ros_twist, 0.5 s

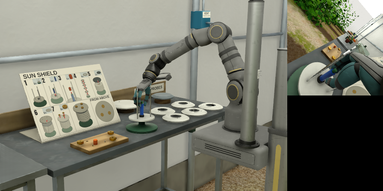R 432 207 954, -2 12 -99, -7 99 12, 25, tips 13 21 104, 17 59 105, 3 59 105. Base. Camera -687 1350 1355, 68 -70 -22, -72 -70 0

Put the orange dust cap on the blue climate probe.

twist: {linear: {x: -0.003, y: 0.004, z: 0.077}, angular: {x: 0.00, y: 0.00, z: 0.00}}
gripper: {position: 0.023}
thumb: {thumb_x: -0.001, thumb_y: 0.001, thumb_z: 0.000}
index: {index_x: 0.000, index_y: -0.002, index_z: 0.000}
middle: {middle_x: 0.000, middle_y: -0.004, middle_z: 0.000}
cmd_vel: {linear: {x: 0.000, y: 0.000}, angular: {z: 0.000}}
